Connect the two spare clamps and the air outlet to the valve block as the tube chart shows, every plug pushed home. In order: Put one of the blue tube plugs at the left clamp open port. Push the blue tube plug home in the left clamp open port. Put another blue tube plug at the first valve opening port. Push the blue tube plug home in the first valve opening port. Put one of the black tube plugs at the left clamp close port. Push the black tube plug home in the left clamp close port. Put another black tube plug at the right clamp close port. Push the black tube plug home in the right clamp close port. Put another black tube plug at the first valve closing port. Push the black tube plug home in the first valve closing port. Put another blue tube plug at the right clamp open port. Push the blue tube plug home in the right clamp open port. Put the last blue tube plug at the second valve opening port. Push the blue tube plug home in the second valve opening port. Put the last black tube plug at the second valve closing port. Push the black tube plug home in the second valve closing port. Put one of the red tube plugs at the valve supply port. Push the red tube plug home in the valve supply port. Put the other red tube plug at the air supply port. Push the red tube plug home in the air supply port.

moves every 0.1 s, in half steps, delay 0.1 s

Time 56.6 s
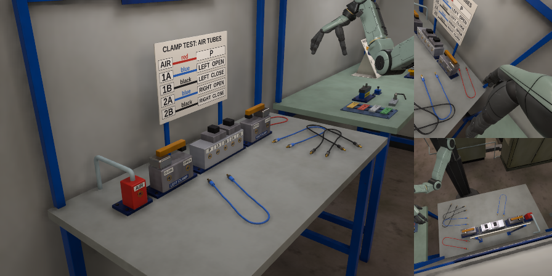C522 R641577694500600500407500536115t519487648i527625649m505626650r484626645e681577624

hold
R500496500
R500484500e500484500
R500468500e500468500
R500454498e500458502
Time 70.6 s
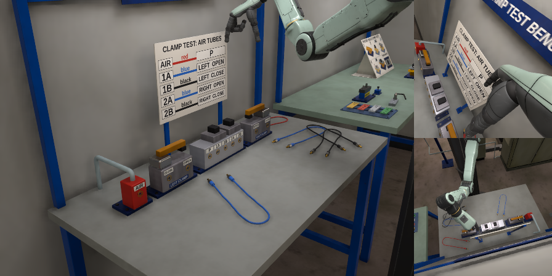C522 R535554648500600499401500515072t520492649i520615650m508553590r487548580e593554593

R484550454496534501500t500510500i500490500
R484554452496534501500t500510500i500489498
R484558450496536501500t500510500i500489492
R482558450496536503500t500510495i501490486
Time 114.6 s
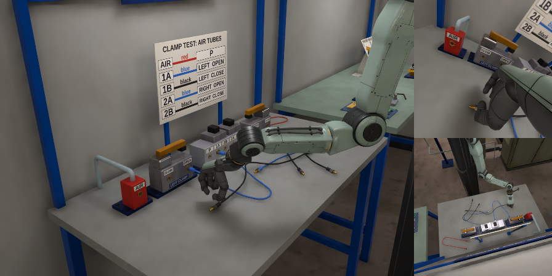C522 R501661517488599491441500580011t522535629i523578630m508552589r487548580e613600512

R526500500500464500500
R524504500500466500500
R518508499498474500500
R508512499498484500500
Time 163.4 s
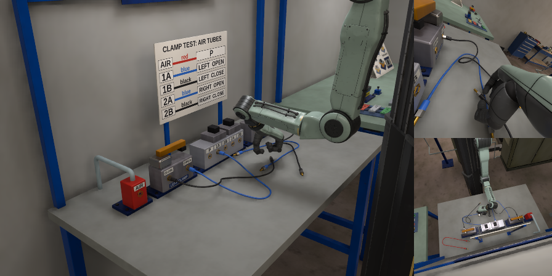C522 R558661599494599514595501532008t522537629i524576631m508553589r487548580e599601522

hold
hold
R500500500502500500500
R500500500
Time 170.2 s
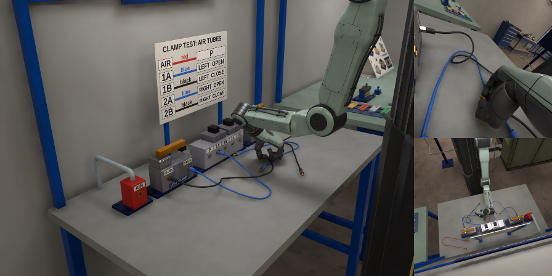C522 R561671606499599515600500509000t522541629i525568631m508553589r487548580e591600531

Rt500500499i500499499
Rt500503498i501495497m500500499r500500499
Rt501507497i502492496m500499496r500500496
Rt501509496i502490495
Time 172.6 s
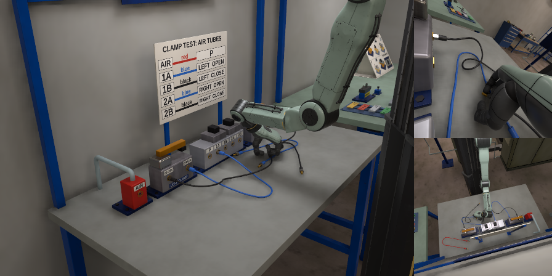C522 R561671616499599515600500509012t522535629i523579630m508553589r487548580e587598537

hold
Ri500499500
Ri500498500
Rt500501500
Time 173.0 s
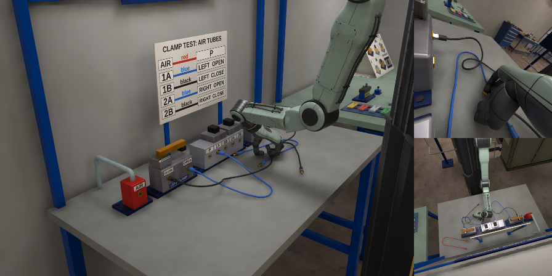C522 R561671616499599515600500509013t522534628i523581630m508552590r486549580e587598537

Ri500497500
hold
Ri500497500
hold
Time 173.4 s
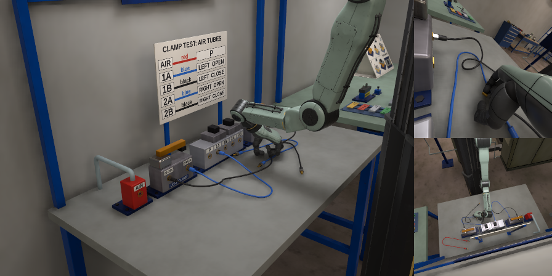C522 R561671616499599515600500509011t522535628i523579631m508552590r486549580e587598537

Ri500498500
hold
hold
R502502500i500498500
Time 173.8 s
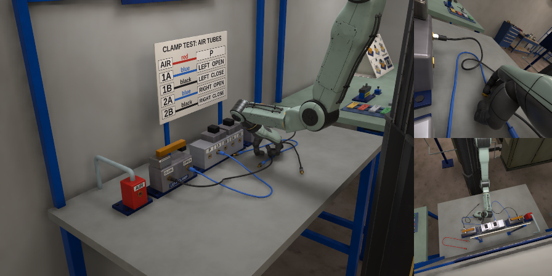C522 R561671616499599515600500509010t522535628i523578631m508552590r486549580e587598537

R504500499t500503500i501495500
R506490497t500504500i501495500
R511476492i501494500
R525468480500508500500i500495500
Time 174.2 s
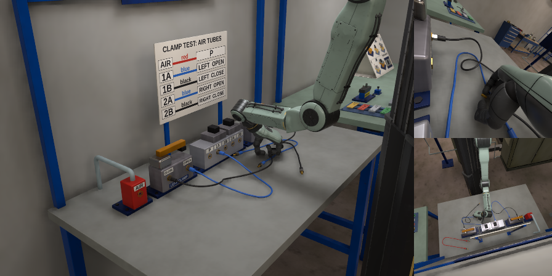C522 R562670616499599515600500509006t522538629i524574631m508552590r486549580e588598536

R541472465502516500500t500502500i500495500
R554484457504520499500i501495500
R559498452502520500500t500503500i501495500
R553512455502520500500t500504500i501495500
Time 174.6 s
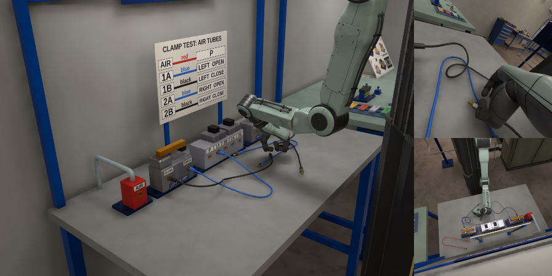C522 R570664609500599517600500500001t522540629i525568631m508552590r486549580e594600530

R543524465502518500500t500504500
R527530479t500504500
R509528492500504498500t500504500
R502516498t500504500
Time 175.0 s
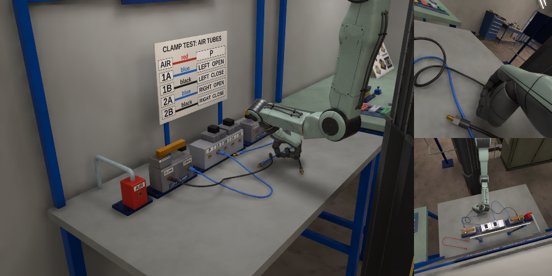C522 R579669601501598518599501488000t522545629i525563631m508552590r486549580e600601523

Rt500505500
R500500500t500501499i500497499m500500499
Rt500501498i500497498m500500497r500500497
hold
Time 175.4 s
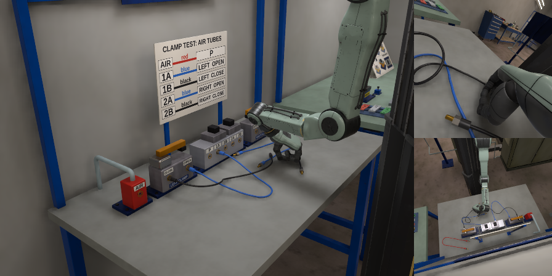C522 R579671601502598518599500487000t522548629i525563632m508552590r486549580e599601524

Rt501499499i500502499r500500498
Rt501493500i499510500m500500501r500500501
Rt500489502i498514500m499500502r500500503
Rt499490501i498512500
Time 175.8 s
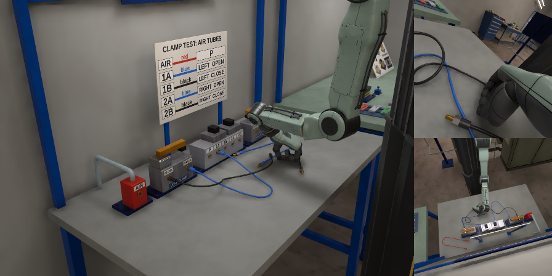C522 R579671601502598518599500487000t522546628i525564630m508552587r486549577e599601524

Rt500494500
Rm500500501
hold
hold
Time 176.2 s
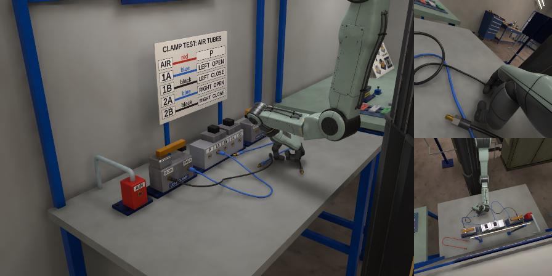C522 R579671601502598518599500487010t522535629i523577630m508552589r486549580e599601524

hold
R500498500
R500488498
R497476494
R491470483499498506500
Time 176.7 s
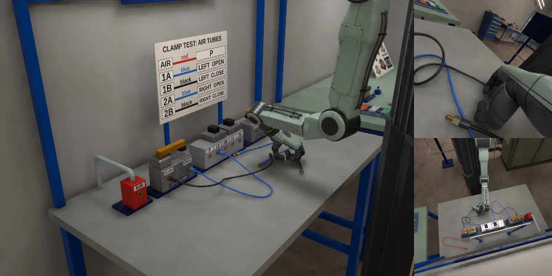C522 R579670601502598518599500487011t523535629i523577630m508552590r486549580e599601524

R486470474498498511500
R487476472497498509500
R488486478497498507500
R492494487
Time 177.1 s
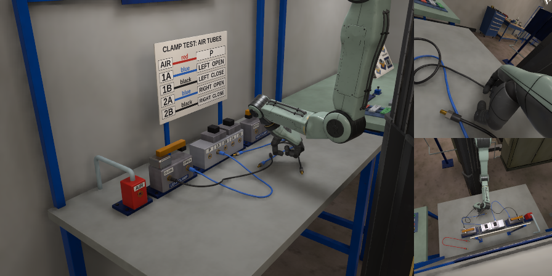C522 R577664597497599517599505488011t523535629i523577630m508552590r486549580e602602520

hold
hold
hold
R493500517500494500500
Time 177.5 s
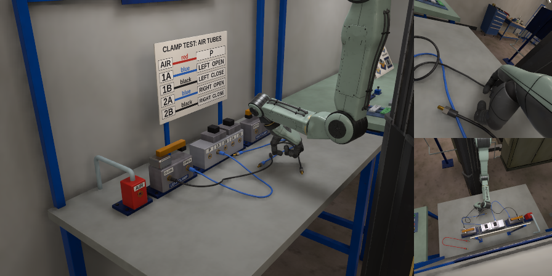C522 R576663595495599516599507489011t523535629i523577630m508552590r486549580e603602519

R482502535500486498500
R473504547499478496500
R470506554499476494500
R471508556501476494500
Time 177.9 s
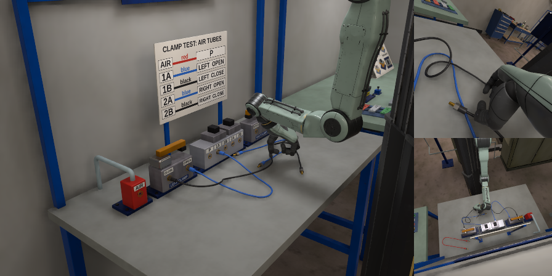C522 R572663601495599515600505499011t523535629i523577630m508552590r486549580e600601523

R470512554501474496500
R473520545502476498500
R480526536504480497500
R489528520
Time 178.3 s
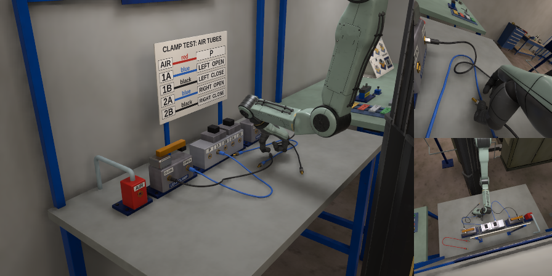C522 R566667613496599514598501518011t523535629i523577630m508552590r486549580e594600530

R497526507502496500500
R500516500
hold
hold
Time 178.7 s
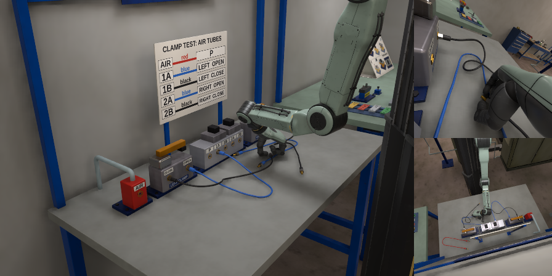C522 R564671616497599515597500523011t523535629i523577630m508552590r486549580e592600532

Rt500502500i500499501
Rt499505500i500496501
hold
Rt500503500i501495500
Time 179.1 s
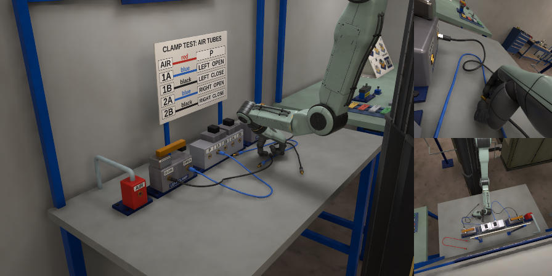C522 R564671616497599515597500523010t523536628i523577630m508552590r486549580e592600532

Ri500500499
hold
Rt500501500i500501500
Rt500502500
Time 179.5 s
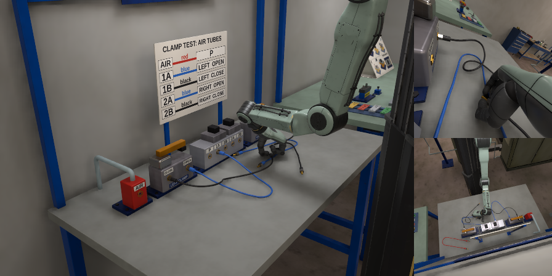C522 R564671616497599515597500523005t522540629i524576630m508552590r486549580e592600532

Rt500503500
Rt500503500i500501500
Rt500503500
hold
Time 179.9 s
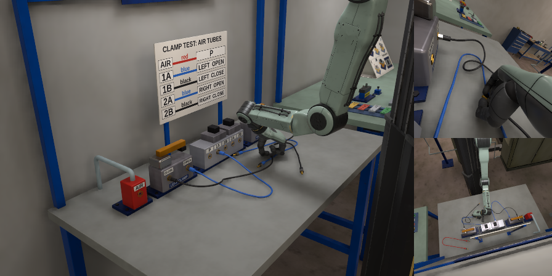C522 R564671616497599515597500523002t522543629i524576630m508552590r486549580e592600532

Rt500502500
Rt500502500
Rt500502500
Rt500503500
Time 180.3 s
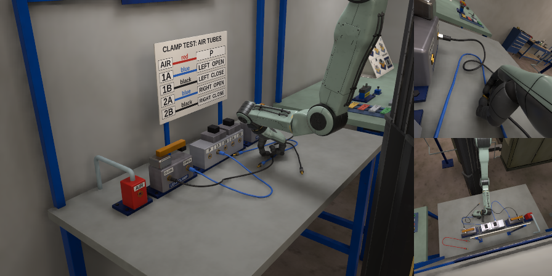C522 R564671615497599515597500523000t522545629i524576630m508552590r486549580e592600532

hold
Rt500503500
Rt500503500
hold
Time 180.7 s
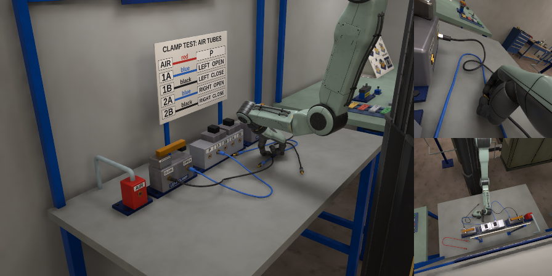C522 R564671615497599515597500523000t523548629i524576630m508552590r486549580e592600532

Rt500503500
Rt500503500
Rt500503500
Rt500499500
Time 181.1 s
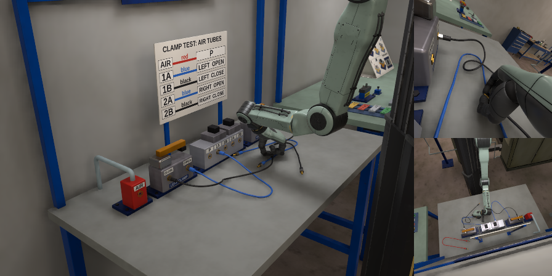C522 R564671615497599515597500523000t523551629i524576630m508552590r486549580e592600532

Rt501505496i501495498m500500498r500500498
Rt502511493i502489496m500500496r500500496
R502502500t502515491i502486494
R502490498t502511493m500500496r500500496
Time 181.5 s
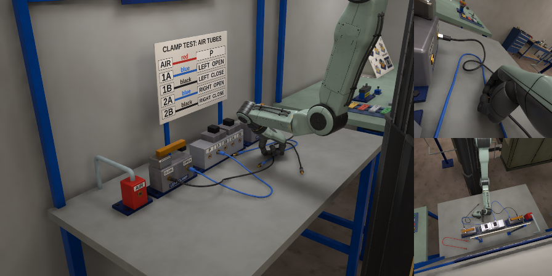C522 R564671616497599515597500523000t523555627i524574628m508552588r486549578e592600532

R505476493498502500500t501507496i501492497m500500496r500500497
R519466481500512500500t501508496i501491497m500500496r500500497
R526470475502516500500t499497503i500500503m500500506r500500506
R514486486502510500500i500498503
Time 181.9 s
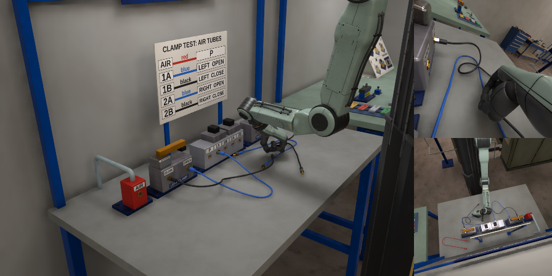C522 R566667614497599515598500519000t523557626i524571628m508553582r486549573e594600530

R504498497500504500500t499494502i500497501
Ri501495500r500500501
Rt500494500i501495499
R495498495500504500500t500492500i500500499
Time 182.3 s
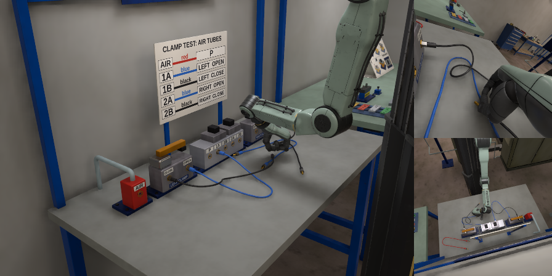C522 R568665612498599516599500514000t522552629i524569631m508552589r486549580e595600529

R489496486500510500500t500490500i499505499
R485494480500514500500t500489500i499509500
R478492477498518500500t500491500i499508500
R478492477498518500500
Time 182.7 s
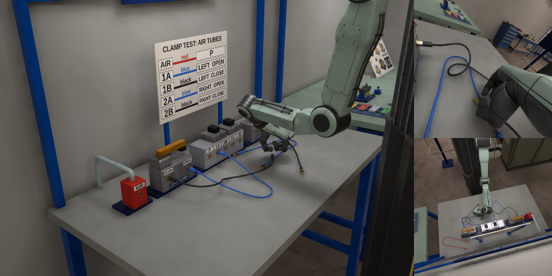C522 R567664610498599516600500509000t522543629i524570630m508553590r486548580e594600529

R483494483498516500500
R490498487498510500500
hold
hold
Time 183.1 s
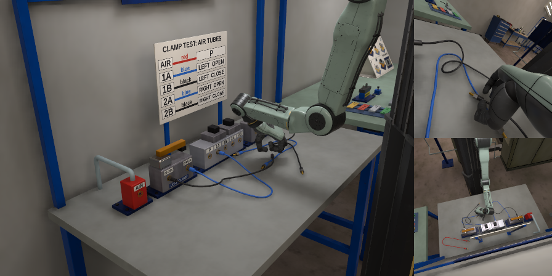C522 R562663605500599515600500496010t522536629i524577630m508553590r486548580e591600531

R507508503494504499500
R511518504488508500500
R509522505486506502500
R507522503490504502500
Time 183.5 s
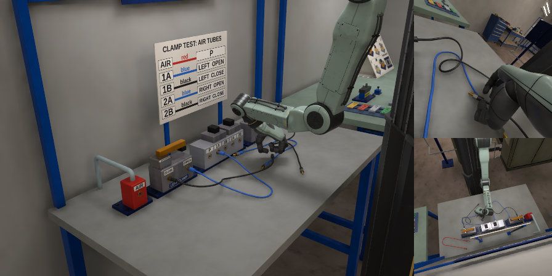C522 R564665605501599511600500493010t522536629i524577630m508553590r486548580e589599534

R504520501
R502516500498502500500
hold
R500502500
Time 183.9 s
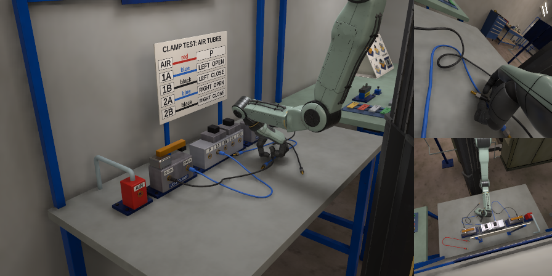C522 R565669606500600506600500491010t522536629i524577630m508553590r486548580e588598536

hold
hold
Rt500502500i500499500
Rt500505500i500495500
hold
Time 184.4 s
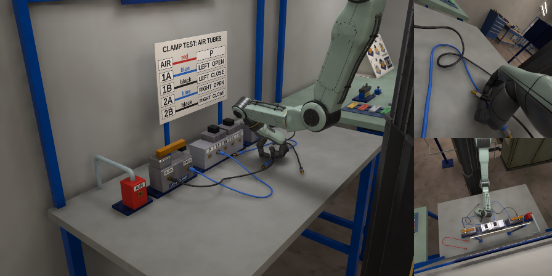C522 R565670606500600506600500491009t522536629i524577630m508553590r486548580e588598536

Ri500495500
Ri501495500
Rt500501500i501495500
Rt500502500i500499500
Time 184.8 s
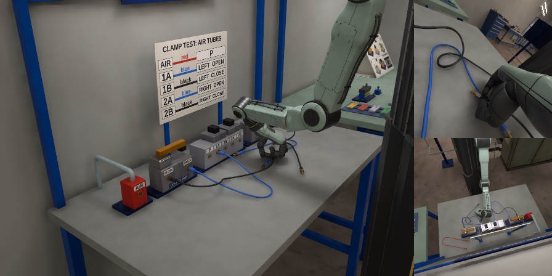C522 R565670606500600506600500491002t522540629i524571631m508553590r486548580e588598536

Rt501504497i501496497m500500499r500500499
Rt501510494i501491494m500500496r500500496
Rt502514492i503486492
R500498500m500500496r500500496
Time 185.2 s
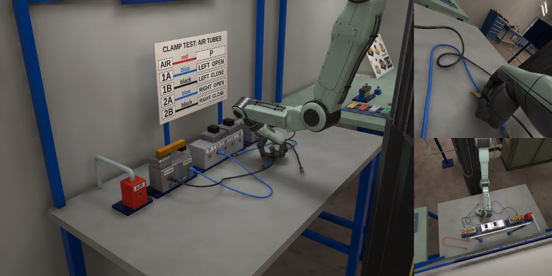C522 R565670606500600506600500491000t522542628i525569630m508553589r486548579e588598536

R500486500t501514494i502486493m500500496r500500497
R498472498502498500500m500500496r500500497
R495466495505490503500t502514493m500500496r500501497
R488466492505482505500i503486492m500500496r500501497
